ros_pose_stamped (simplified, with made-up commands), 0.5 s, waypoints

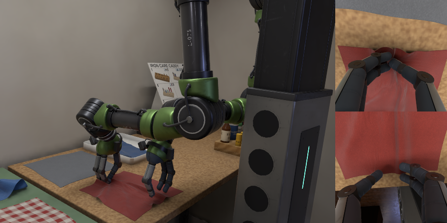R 154 187 840, 0 0 -100, 14 -99 0, 31, tips 0 -25 145, 12 23 146, -12 23 146. L 348 227 815, 0 2 -100, 13 -99 -2, 0, tips 0 5 142, 12 -7 145, -12 -7 144. Base. Camera -419 752 1226, 69 -70 -19, -71 -71 6
right_pose: {position: {x: 0.1545, y: 0.1874, z: 0.8404}, orientation: {x: -0.998, y: -0.069, z: 0.001, w: 0.002}}
right_gripper: {position: 0.0308}
right_thumb: {thumb_x: 0.0000, thumb_y: -0.0247, thumb_z: 0.1455}
right_index: {index_x: 0.0115, index_y: 0.0233, index_z: 0.1465}
right_middle: {middle_x: -0.0115, middle_y: 0.0232, middle_z: 0.1463}
left_pose: {position: {x: 0.3484, y: 0.2269, z: 0.8152}, orientation: {x: -0.998, y: -0.066, z: -0.001, w: 0.008}}
left_gripper: {position: 0.0000}
left_thumb: {thumb_x: 0.0000, thumb_y: 0.0045, thumb_z: 0.1417}
left_index: {index_x: 0.0115, index_y: -0.0075, index_z: 0.1446}
left_middle: {middle_x: -0.0115, middle_y: -0.0073, middle_z: 0.1443}
base: {forward: 0.0000, left: 0.0000, turn_left: 0.000}

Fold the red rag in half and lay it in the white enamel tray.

right_pose: {position: {x: 0.1550, y: 0.1872, z: 0.8298}, orientation: {x: -0.998, y: -0.069, z: -0.001, w: -0.013}}
right_gripper: {position: 0.0428}
right_thumb: {thumb_x: 0.0000, thumb_y: -0.0305, thumb_z: 0.1455}
right_index: {index_x: 0.0115, index_y: 0.0297, index_z: 0.1465}
right_middle: {middle_x: -0.0115, middle_y: 0.0299, middle_z: 0.1463}
left_pose: {position: {x: 0.3487, y: 0.2266, z: 0.8125}, orientation: {x: -0.998, y: -0.066, z: 0.001, w: 0.006}}
left_gripper: {position: 0.0001}
left_thumb: {thumb_x: 0.0000, thumb_y: -0.0076, thumb_z: 0.1352}
left_index: {index_x: 0.0115, index_y: 0.0042, index_z: 0.1396}
left_middle: {middle_x: -0.0115, middle_y: 0.0036, middle_z: 0.1393}
